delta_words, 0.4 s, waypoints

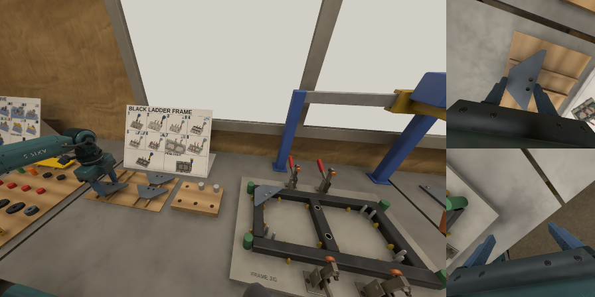R 518 389 -23, 0 100 1, 76 0 -65, 110. L -439 430 400, 0 100 -1, 12 1 99, 55. Base. Camera 462, 0 54 84, 100 0 0

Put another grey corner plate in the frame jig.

R right 0 tipaway 0 L right 149 up 31 near 52 cw 13 close 11 B500500500
